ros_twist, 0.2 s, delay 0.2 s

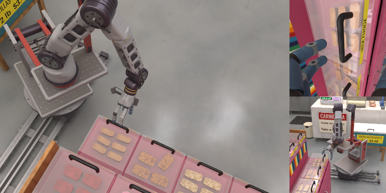R 676 123 862, 35 -54 -77, -37 67 -64, 105, tips 18 -27 145, 18 94 136, -18 94 136, -18 -29 147. Base. Camera 1114 -165 2153, -33 32 -89, 54 83 9

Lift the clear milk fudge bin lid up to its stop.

twist: {linear: {x: 0.002, y: -0.005, z: -0.003}, angular: {x: 0.00, y: 0.00, z: 0.00}}
gripper: {position: 0.104}
thumb: {thumb_x: 0.000, thumb_y: 0.000, thumb_z: 0.000}
index: {index_x: 0.000, index_y: 0.000, index_z: 0.000}
middle: {middle_x: 0.000, middle_y: 0.000, middle_z: 0.000}
ring: {ring_x: 0.000, ring_y: 0.000, ring_z: 0.000}
cmd_vel: {linear: {x: 0.000, y: 0.000}, angular: {z: 0.00}}
